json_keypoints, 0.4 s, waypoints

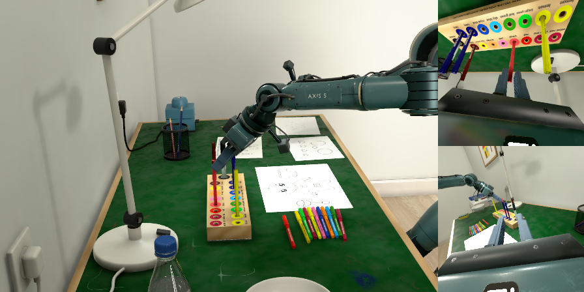R 539 -164 178, 54 84 0, 84 -54 -1, 26. L 683 224 139, 59 -21 -78, 37 93 4, 14. Base. Camera 624 1404 594, 5 -94 -33, -100 -3 -4
{"right": {"points": [474.5, -265.1, 178.0, 519.9, -151.7, 178.1, 559.0, -176.8, 177.8]}, "left": {"points": [612.0, 248.7, 232.7, 689.5, 239.6, 140.0, 676.7, 207.9, 138.7]}, "base": [0.0, 0.0, 0.000]}

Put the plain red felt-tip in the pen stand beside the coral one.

{"right": {"points": [474.4, -265.3, 178.1, 519.8, -151.8, 178.0, 558.9, -176.9, 177.7]}, "left": {"points": [570.3, 240.6, 261.5, 637.7, 238.2, 160.8, 622.1, 208.0, 156.9]}}
